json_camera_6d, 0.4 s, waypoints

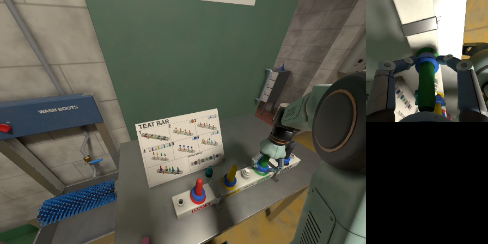R 368 197 563, 0 83 56, -36 53 -77, 44, tips 0 -30 146, 26 15 146, -26 15 146. Base. Camera 574, 0 -83 -56
{"arm": {"position": [0.368, 0.197, 0.563], "rotation": [0.933, 0.200, -0.299, -0.360, 0.528, -0.769], "gripper": 0.044, "thumb": [0.000, -0.030, 0.146], "index": [0.026, 0.015, 0.146], "middle": [-0.026, 0.015, 0.146]}, "base": [0.000, 0.000, 0.000]}

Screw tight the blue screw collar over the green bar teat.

{"arm": {"position": [0.368, 0.196, 0.562], "rotation": [0.975, 0.123, -0.186, -0.223, 0.552, -0.803], "gripper": 0.051, "thumb": [0.000, -0.035, 0.146], "index": [0.029, 0.017, 0.146], "middle": [-0.030, 0.017, 0.146]}, "base": [0.000, 0.000, 0.000]}
